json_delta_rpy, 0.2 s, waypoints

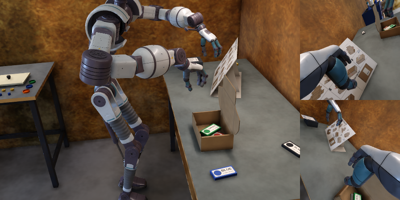R 476 -245 222, 10 9 -99, 76 64 13, 45, tips 21 25 153, 30 91 155, 6 91 154. L 579 216 226, 12 -10 -99, -75 64 -15, 69, tips 21 -13 153, 30 -103 155, 6 -103 154. Base. Camera 470 -1757 946, -14 87 -47, 99 12 -7

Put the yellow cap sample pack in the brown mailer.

{"right": {"position": {"x": -0.5, "y": -0.5, "z": 0.1}, "thumb": {"thumb_x": -0.2, "thumb_y": 0.0, "thumb_z": 0.0}, "index": {"index_x": 0.0, "index_y": 0.1, "index_z": 0.0}, "middle": {"middle_x": 0.1, "middle_y": -0.4, "middle_z": 0.0}}, "left": {"position": {"x": -0.2, "y": -0.6, "z": 0.2}, "grip": 0.59, "thumb": {"thumb_x": 0.1, "thumb_y": -0.2, "thumb_z": 0.0}, "index": {"index_x": 0.0, "index_y": 0.4, "index_z": 0.0}}, "base": {"forward": 8.7, "left": 19.5, "turn_left": -0.3}}
